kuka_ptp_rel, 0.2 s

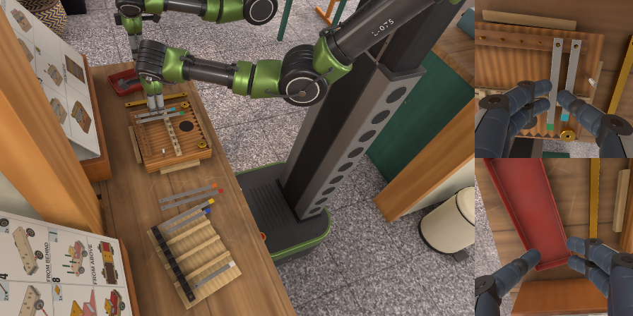R joints 7 10 90 -40 -94 -103, 527 -345 146, -1 0 -100, -1 100 0, 28, tips 0 -23 145, 12 22 147, -12 22 147. L joints -32 23 65 36 -68 115, 524 -130 103, 0 0 -100, 1 -100 0, 6, tips 0 12 145, 12 -11 147, -12 -11 146. Torso joints 814. Base. Camera 618 556 808, -30 -51 -81, -92 36 12

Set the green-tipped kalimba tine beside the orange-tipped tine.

R: GRIP(28.6)
L: PTP_REL {A1 -0.02, A2 0.26, A3 -1.89, A4 0.38, A5 1.33, A6 -1.01}
L: GRIP(5.7)
